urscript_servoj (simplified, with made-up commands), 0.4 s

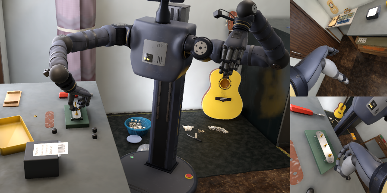R joints 88 25 -93 65 120 -107 -124, 522 -152 73, 0 1 -100, -98 22 0, 2, tips 18 34 107, 18 57 108, 6 45 63, -10 42 56, -22 42 51. L joints 21 92 28 118 97 -99 29, 374 410 346, 0 0 -100, -100 0 0, 96, tips 15 12 123, 21 -106 124, 4 -106 125, -13 -107 122, -28 -104 102. Torso joints 588. Camera 1607 669 740, -83 -39 -40, -45 89 6
right: servoj([1.5311, 0.4367, -1.6313, 1.1393, 2.0995, -1.8601, -2.1668])
right: rq_move(250)
right: set_thumb([0.018, 0.034, 0.107])
right: set_index([0.018, 0.057, 0.108])
right: set_middle([0.006, 0.045, 0.063])
right: set_ring([-0.010, 0.042, 0.056])
right: set_little([-0.022, 0.042, 0.051])
left: servoj([0.3605, 1.6003, 0.4845, 2.0511, 1.6896, -1.7346, 0.5012])
left: rq_move(0)
left: set_thumb([0.015, 0.012, 0.123])
left: set_index([0.021, -0.106, 0.124])
left: set_middle([0.004, -0.106, 0.125])
left: set_ring([-0.013, -0.107, 0.122])
left: set_little([-0.028, -0.104, 0.102])
set_torso([0.588])

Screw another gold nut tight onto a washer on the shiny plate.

right: servoj([1.7074, 0.4765, -1.9120, 1.4659, 1.9774, -1.9013, -2.7277])
right: rq_move(255)
right: set_thumb([0.018, 0.039, 0.104])
right: set_index([0.019, 0.053, 0.106])
right: set_ring([-0.010, 0.042, 0.057])
right: set_little([-0.021, 0.041, 0.051])
left: servoj([0.3614, 1.6049, 0.4821, 2.0509, 1.6925, -1.7311, 0.5025])
